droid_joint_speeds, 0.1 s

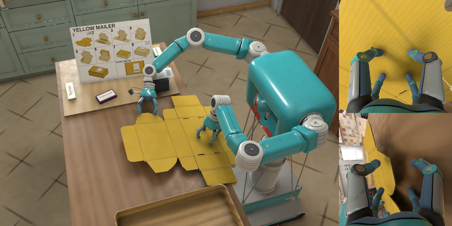R joints 99 52 -111 62 7 44 -54, 664 -170 48, 31 80 -51, -71 -16 -69, 85, tips 0 -49 123, 49 0 123, 0 50 123, -49 0 123. L joints 94 31 -70 108 -99 93 -86, 418 24 18, 22 0 -97, -97 1 -22, 72, tips 0 43 123, 43 0 123, 0 -42 123, -43 0 123. Torso joints 323. Base. Camera 869 999 1329, -18 -65 -73, -96 28 -2

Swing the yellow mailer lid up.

[-0.02, -0.12, 0.20, 0.17, -0.05, -0.24, -0.16, 0.32, 0.000, 0.000, 0.000, 0.000, 0.000, 0.000, 0.000, 0.000, 0.000, 0.000, 0.000, 0.000, 0.00, 0.00, 0.00, 0.00, 0.00, 0.00, 0.00, 0.43, 0.000, 0.000, 0.000, 0.000, 0.000, 0.000, 0.000, 0.000, 0.000, 0.000, 0.000, 0.000, 0.000, 0.000, 0.000, 0.00]
